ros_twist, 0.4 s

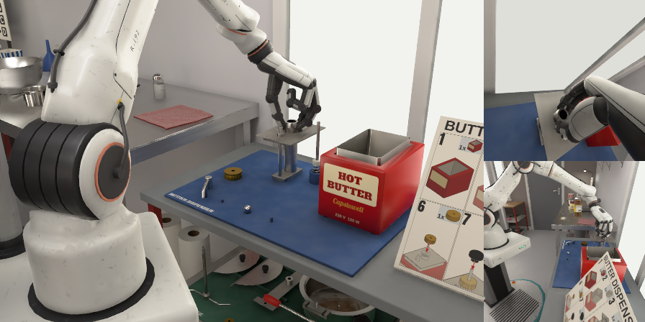R 596 462 157, -1 -1 -100, 96 -27 0, 23, tips 22 44 176, 35 89 178, 9 87 178, -14 58 81, -31 59 73. Base. Camera 69 -598 552, 32 86 -39, 93 -35 -3

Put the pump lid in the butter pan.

twist: {linear: {x: -0.002, y: -0.001, z: 0.186}, angular: {x: 0.00, y: 0.00, z: 0.00}}
gripper: {position: 0.008}
thumb: {thumb_x: 0.000, thumb_y: 0.000, thumb_z: 0.000}
index: {index_x: 0.000, index_y: 0.000, index_z: 0.000}
middle: {middle_x: 0.000, middle_y: 0.000, middle_z: 0.000}
ring: {ring_x: 0.001, ring_y: 0.007, ring_z: -0.003}
little: {little_x: 0.000, little_y: 0.000, little_z: 0.000}
cmd_vel: {linear: {x: 0.000, y: 0.000}, angular: {z: 0.000}}
